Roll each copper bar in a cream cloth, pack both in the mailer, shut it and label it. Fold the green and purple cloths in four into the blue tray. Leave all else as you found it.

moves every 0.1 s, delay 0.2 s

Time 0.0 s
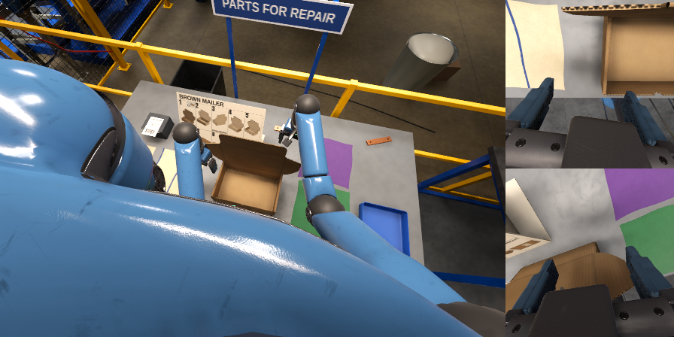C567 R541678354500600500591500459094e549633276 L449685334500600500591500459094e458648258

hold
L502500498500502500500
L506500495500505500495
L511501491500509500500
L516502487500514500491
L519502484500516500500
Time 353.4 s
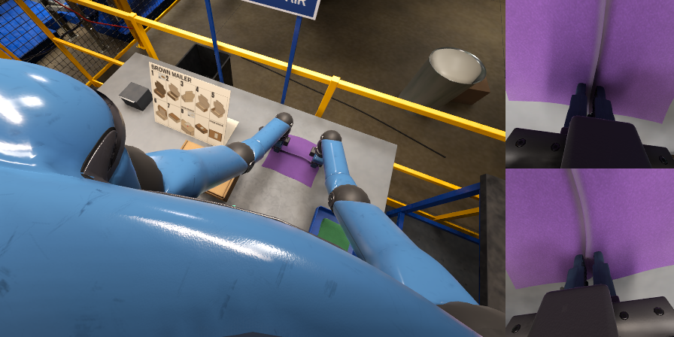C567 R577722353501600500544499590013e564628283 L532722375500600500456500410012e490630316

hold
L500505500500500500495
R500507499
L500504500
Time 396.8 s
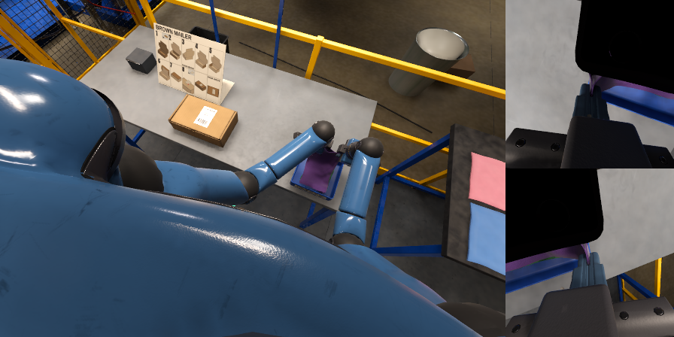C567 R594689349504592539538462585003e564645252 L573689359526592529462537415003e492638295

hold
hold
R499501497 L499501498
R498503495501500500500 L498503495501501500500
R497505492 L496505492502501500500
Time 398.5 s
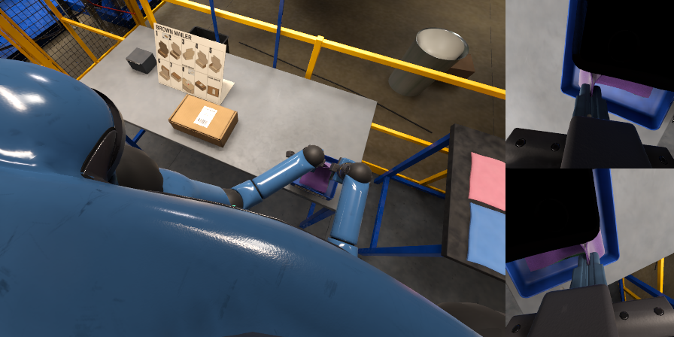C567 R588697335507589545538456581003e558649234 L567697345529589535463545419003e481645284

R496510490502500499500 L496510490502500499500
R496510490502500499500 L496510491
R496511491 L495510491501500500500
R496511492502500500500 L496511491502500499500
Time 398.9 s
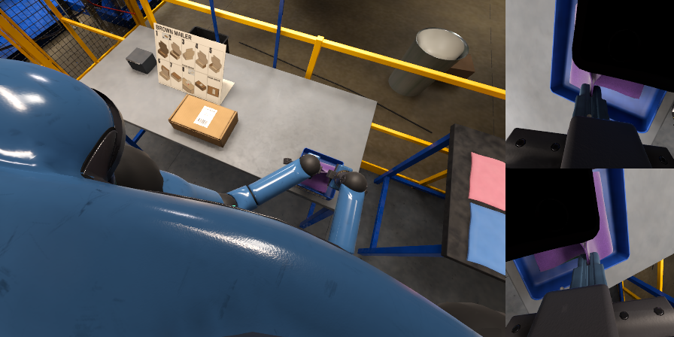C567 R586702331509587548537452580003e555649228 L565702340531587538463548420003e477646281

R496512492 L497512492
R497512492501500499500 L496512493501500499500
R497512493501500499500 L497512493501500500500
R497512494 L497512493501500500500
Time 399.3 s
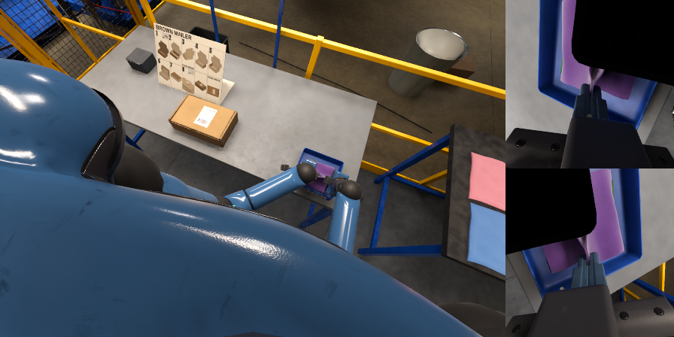C567 R585707327509586550537451579003e554649223 L563707337531586540464550421003e474647278

R497512494501500500500 L497512494
R497512494501500499500 L497512495501500499500
R498510496 L498510496
R499507497501500500500 L499507497
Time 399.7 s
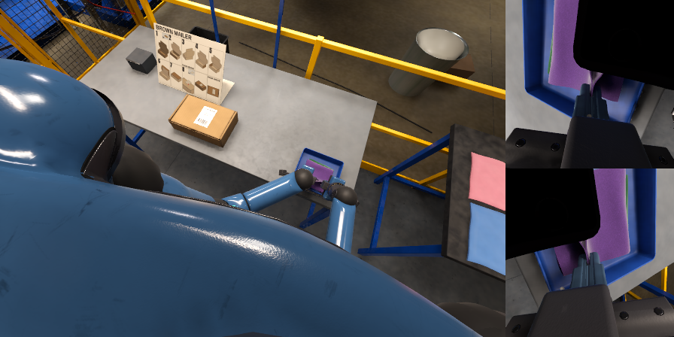C567 R583712324510585551536449578003e553649220 L562712334532586541464551422003e472648277

R500504498 L500505498
R500502499
R500501500 L500500500
hold
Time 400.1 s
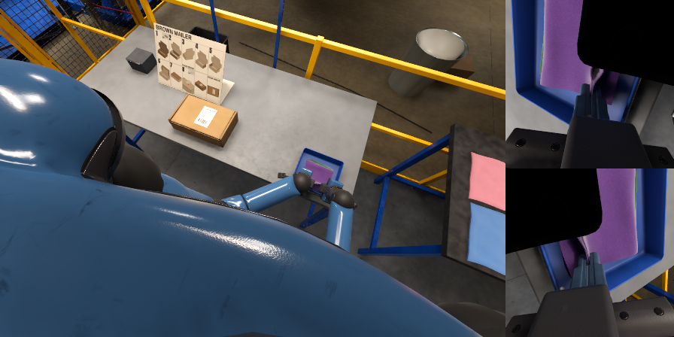C567 R583715323510585552536448578003e552649218 L561715333532585541464551422003e471648276

hold
R500499500500500500510 L500500500501500500514
L500500500501500500510
hold
hold
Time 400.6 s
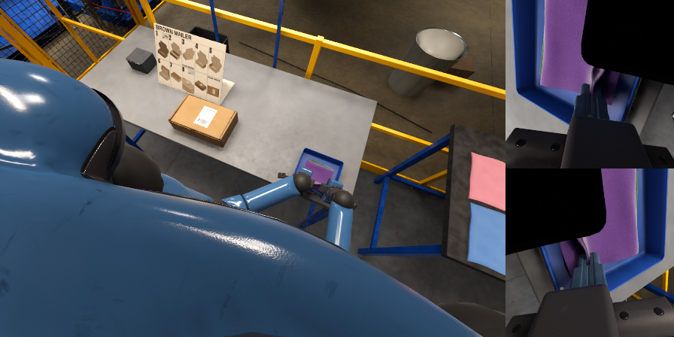C567 R583715323510585552536448578003e552649218 L561715333532585542464552422003e471648276

hold
hold
L500500500499500500503
R499499500498500501500 L499499499498500501500
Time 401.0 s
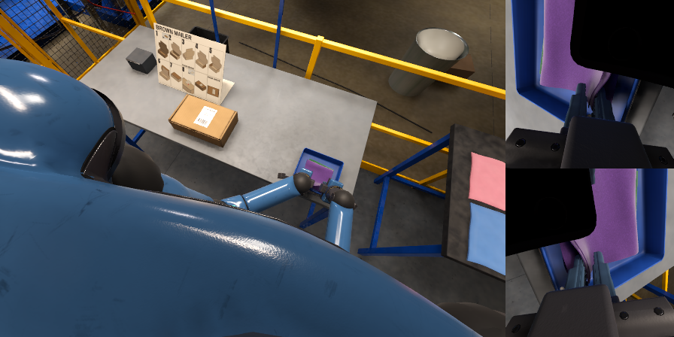C567 R583715323510585552536448578013e552649218 L561715333532585542464552422013e471648276

R499499499495500502508 L499498499496500502508
R499497499492499503500 L499498499492500503500
R498497498490499504512 L499497498490500505505
R498496497489500505500 L499496497489500505500
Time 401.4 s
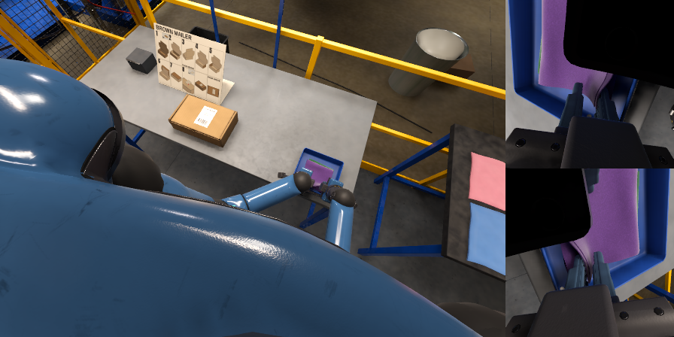C567 R583715323509587549537452579013e553649220 L561715333531587539464549421021e472648277

R498496496488500505505 L499496496489500505504
R498495496489500505500 L498496496489500506500
R498494496489500505500 L498494496489500505503
R499491498491500504500 L498491498491500504500
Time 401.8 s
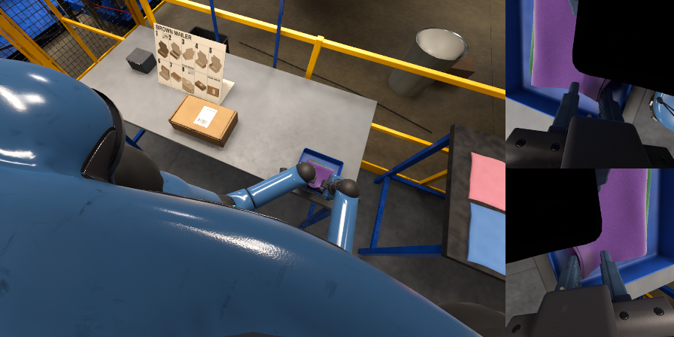C567 R582713322502594534539468586030e555649226 L561714331524594524461533414030e476646280

R500489501494500503505 L500489501494500503500
R500486503496500502500 L501486502496500502500
R501482503497500501509 L500482503497500501511
R500479501498500501500 L498479502498500501500
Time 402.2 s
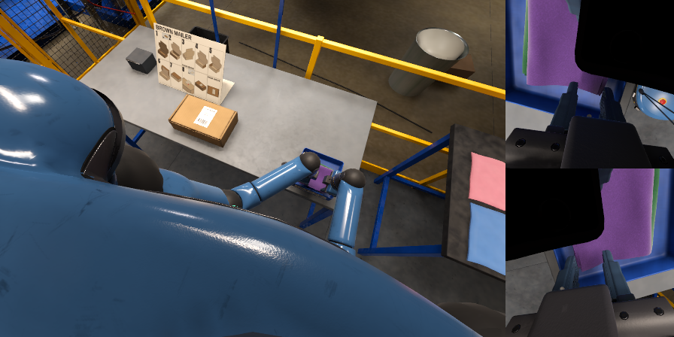C567 R581710321496598521541482590035e557649233 L560710330518598512459518411033e480645284

R500476500499500500511 L496476502500500501512
R500472498501500499500 L491472502501500500500
R499469497502500499513 L487469501501500499512
R498468495502500499500 L486469501502500499500
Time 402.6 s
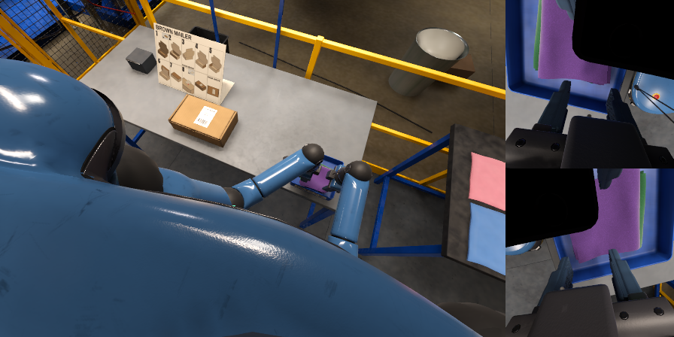C567 R582701321495598518541485590055e558649235 L559701332517598509459516410055e481644285

R498469494503500499513 L485470501504500499513
R499471493504500499500 L484471500504500498500
R499472492504500498509 L483472500504500498510
R500475492504500498500 L484475499504500499500
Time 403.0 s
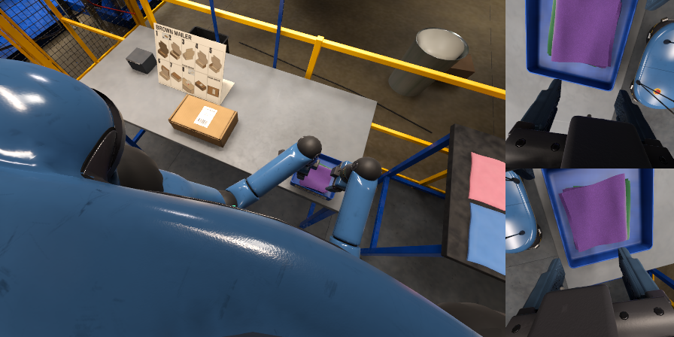C567 R581687320497597523541481589081e557649233 L553687332519597513459520411080e476646282

R500479493503500498504 L486479498504500499504
R499485494502500499500 L490484499503500499500
R499490497 L493490499
R500496499501500500500 L496496500
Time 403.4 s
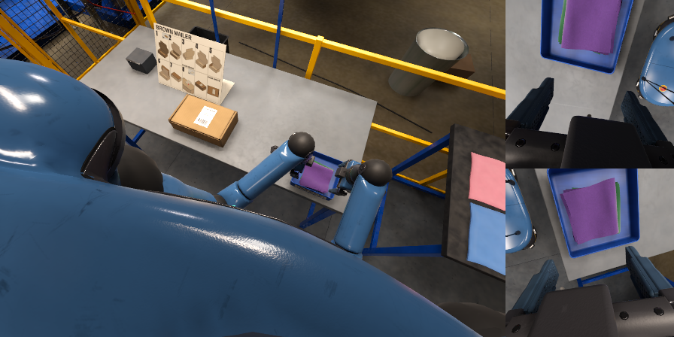C567 R581676316500596528540474588094e556649230 L546676332522596519460526412094e471647279

R501499500
hold
hold
hold
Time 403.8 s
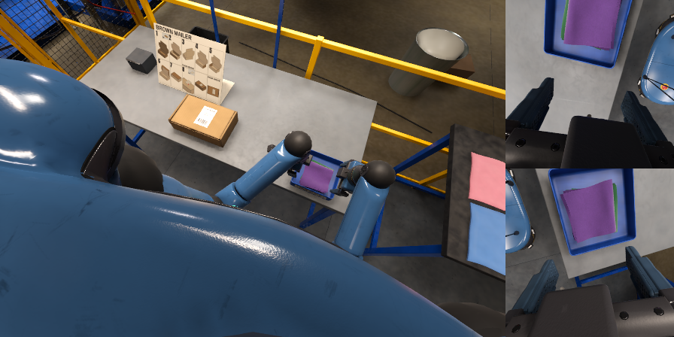C567 R581673315500595530540472587094e556649229 L544673332522596520460527413094e470648279

hold
hold
hold
hold
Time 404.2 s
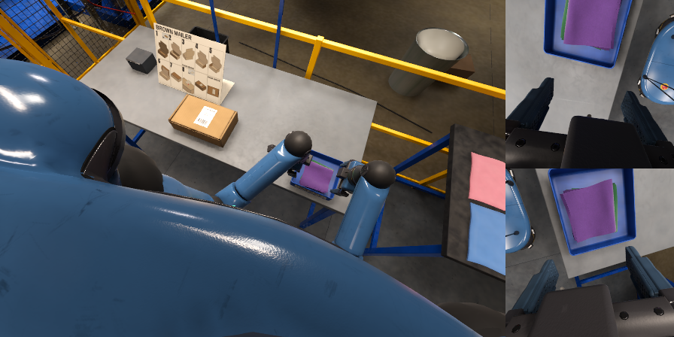C567 R581673315500595530540472587094e556649229 L544673332522596520460527413094e470648279

hold
hold
hold
hold
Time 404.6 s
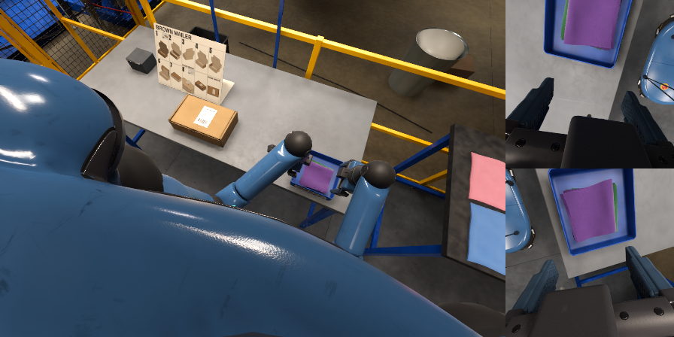C567 R581673315500595530540472587094e556649229 L544673332522596520460527413094e470648279

done
